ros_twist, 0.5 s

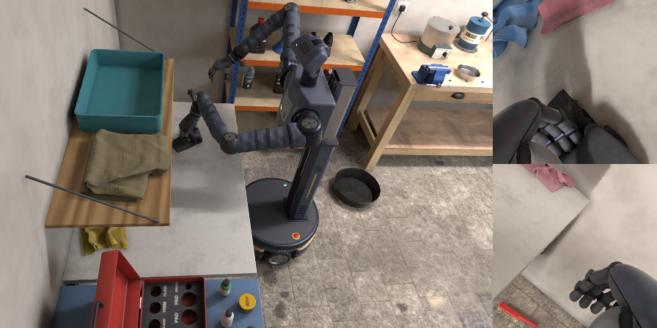R 395 -441 895, 9 1 -100, 99 10 9, 55, tips 15 12 124, 21 82 125, 4 82 125, -13 82 122, -27 84 109. L 553 -55 840, -25 -12 -96, -86 -42 28, 35, tips 15 -22 124, 21 -72 125, 4 -71 125, -13 -72 122, -28 -74 109. Base. Camera 598 1382 2204, -17 -66 -73, -99 10 13

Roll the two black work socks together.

right_twist: {linear: {x: 0.000, y: 0.000, z: 0.000}, angular: {x: 0.00, y: 0.00, z: 0.00}}
right_gripper: {position: 0.055}
right_thumb: {thumb_x: 0.000, thumb_y: 0.000, thumb_z: 0.000}
right_index: {index_x: 0.000, index_y: 0.000, index_z: 0.000}
right_middle: {middle_x: 0.000, middle_y: 0.000, middle_z: 0.000}
right_ring: {ring_x: 0.000, ring_y: 0.000, ring_z: 0.000}
right_little: {little_x: 0.000, little_y: 0.000, little_z: 0.000}
left_twist: {linear: {x: -0.005, y: -0.003, z: 0.000}, angular: {x: 0.00, y: 0.00, z: 0.00}}
left_gripper: {position: 0.034}
left_thumb: {thumb_x: 0.000, thumb_y: 0.000, thumb_z: 0.000}
left_index: {index_x: 0.000, index_y: 0.000, index_z: 0.000}
left_middle: {middle_x: 0.000, middle_y: 0.000, middle_z: 0.000}
left_ring: {ring_x: 0.000, ring_y: 0.000, ring_z: 0.000}
left_little: {little_x: 0.000, little_y: 0.000, little_z: 0.000}
cmd_vel: {linear: {x: 0.000, y: 0.000}, angular: {z: 0.000}}
